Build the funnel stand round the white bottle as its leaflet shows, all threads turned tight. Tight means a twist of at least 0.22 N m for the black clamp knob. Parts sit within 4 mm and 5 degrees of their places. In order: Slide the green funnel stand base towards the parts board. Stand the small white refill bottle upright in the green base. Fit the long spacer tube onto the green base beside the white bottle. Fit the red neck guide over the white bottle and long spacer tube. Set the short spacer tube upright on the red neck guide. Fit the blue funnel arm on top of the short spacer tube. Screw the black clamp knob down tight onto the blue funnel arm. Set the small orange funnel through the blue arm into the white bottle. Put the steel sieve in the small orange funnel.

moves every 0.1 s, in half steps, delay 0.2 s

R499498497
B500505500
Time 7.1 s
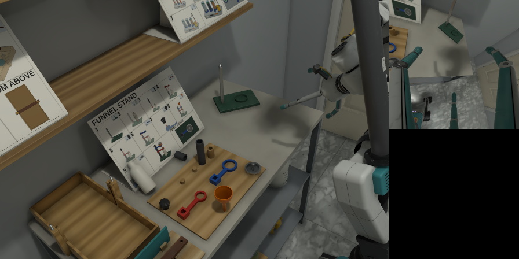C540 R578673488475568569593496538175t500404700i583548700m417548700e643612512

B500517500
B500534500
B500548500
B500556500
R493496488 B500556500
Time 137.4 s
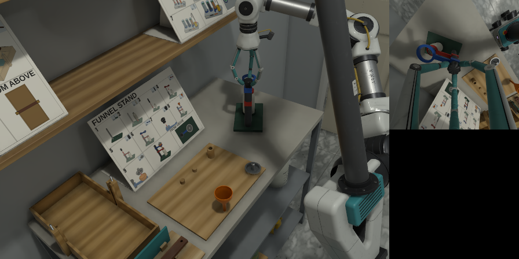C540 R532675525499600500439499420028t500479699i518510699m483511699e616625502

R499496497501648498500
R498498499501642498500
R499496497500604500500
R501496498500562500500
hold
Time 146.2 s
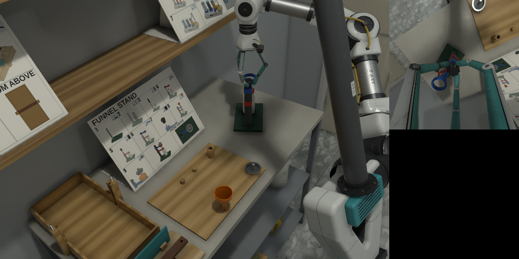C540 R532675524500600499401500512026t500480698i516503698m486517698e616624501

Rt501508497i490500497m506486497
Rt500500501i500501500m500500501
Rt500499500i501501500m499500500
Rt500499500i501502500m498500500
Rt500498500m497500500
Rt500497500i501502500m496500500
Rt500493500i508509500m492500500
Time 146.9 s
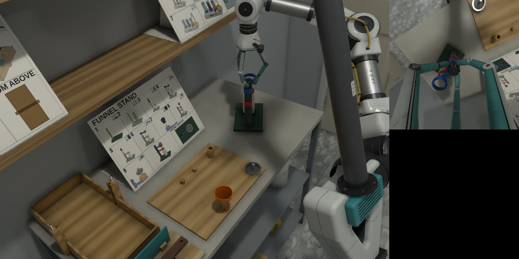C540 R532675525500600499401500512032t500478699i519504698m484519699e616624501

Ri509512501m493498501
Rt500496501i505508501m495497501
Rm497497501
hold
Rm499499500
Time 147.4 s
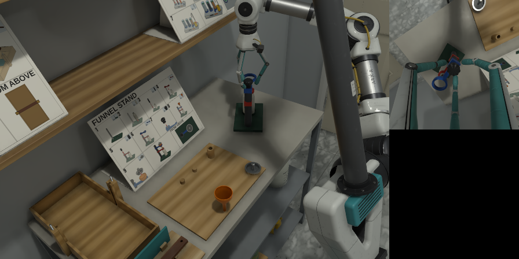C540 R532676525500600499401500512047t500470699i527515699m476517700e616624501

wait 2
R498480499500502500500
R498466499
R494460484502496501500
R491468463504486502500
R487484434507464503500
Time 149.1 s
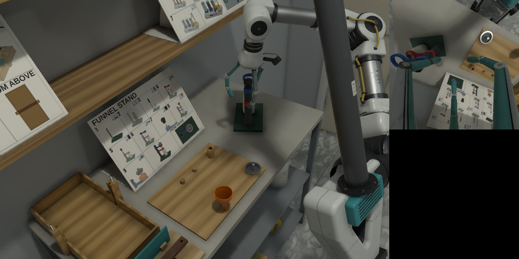C540 R525675496486598514439503421078t500455700i540523699m461523700e620625501

R487518421529408494500e477522516
R487520421530408492500e476518513
R487518421533408491500e476506504
R487516419534408489500e474498499
R487516421535410488500e471492495
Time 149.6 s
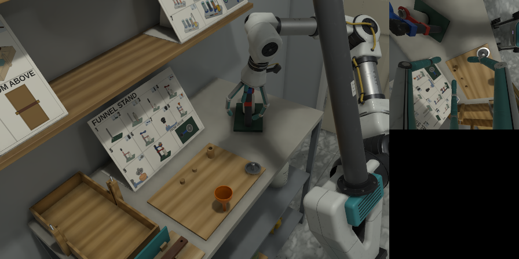C540 R522679482479595523497523403079t500454700i540523699m460523700e616627502

R487518421535410486500
R487518421538412485500
R487518421540412481500
R487518421541414479500
R487516421542416478500e446480479
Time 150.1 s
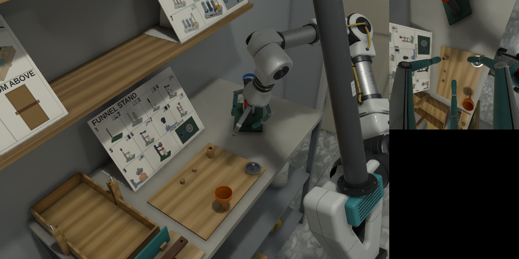C540 R519682468471590531554542428079t500454700i540523699m460523700e608624500

R487518421543416478500e445476472
R487516421544416477500
R487516421547418476500
R485518420548420474500
R485518420549420472500
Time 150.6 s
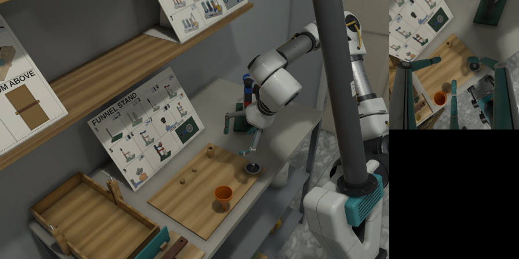C540 R516686452464584540590543490079t500454700i540523699m460523700e596618494

R485518420549422470500
R487518421550424468500e428472437
R487518421553424467500
R487518421554426466500
R484518422556428465500
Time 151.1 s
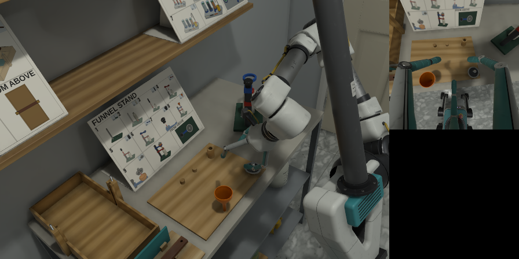C540 R513689438458578546588521543079t500454700i540523699m460523700e581612482

R482520421557430463500
R480524415557432463500
R478528410553438463500
R476530420541452473500
R475530435526468481500
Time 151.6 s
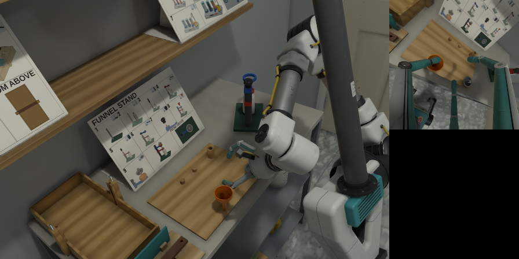C540 R509693423453570554557478579079t500454700i540523699m460523700e565608463

R482522458513484491500
hold
hold
hold
hold
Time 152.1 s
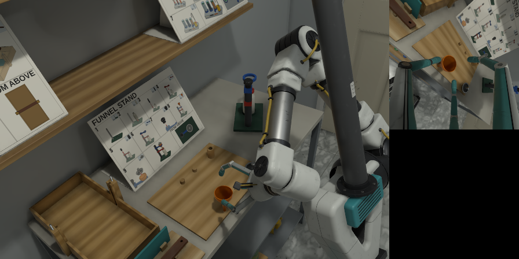C540 R505697415451567555543464582079t500454700i540523699m460523700e557608453

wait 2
R489510508503498499500e499504506
R478524518e493510510
R470532526e487518518
R471536528502498501500e475534530
R473532525e468546540
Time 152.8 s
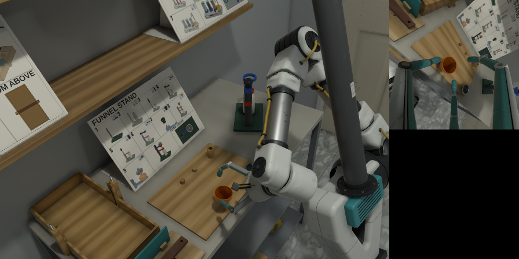C540 R503700417451567556543463582079t500454700i540523699m460523700e557609453

R478530523e469546538
R484520515e481530526
R492510507
hold
hold
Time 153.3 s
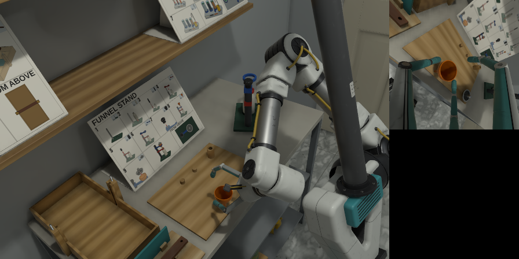C540 R499705422450567555542463583079t500454700i540523699m460523700e552616458

hold
Rt500506500i495497500m505497500
Rt500511500i491494500m510495500
Rt500512500i490494500m511494500
Rt500503499i496498500m505497499
Rt500505499i494497499m508493498
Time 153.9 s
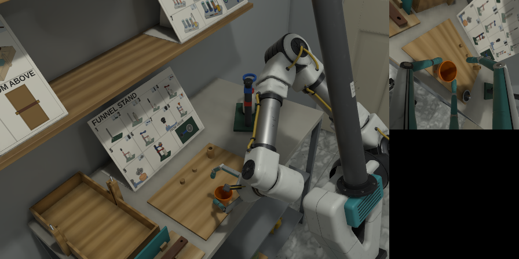C540 R498705422450567555542463583064t500462700i533519699m467520700e552616459

Rt500510497i490494497m513489496
Rm511490497
Rt500514498i492495499m513487497
Rm512485497
Ri497499500m511484497
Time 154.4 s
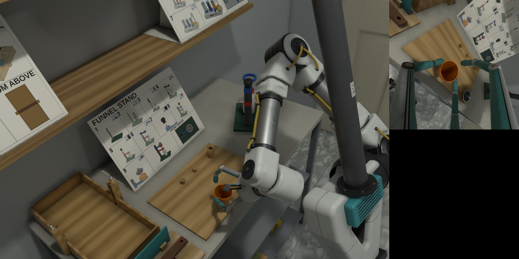C540 R498705422450567555542463583052t500464699i521512697m470522699e552616459

hold
hold
R501478503
R501456512
R504430539500498500500m511482497
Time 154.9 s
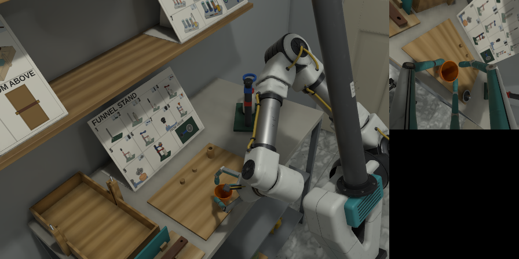C540 R498705422450567555542463583049t500465699i517510697m470522699e552616459

R510414569498496499500
R515406595498492499500
R522404612498488499500
R528408619501486498500
R531410623501486498500
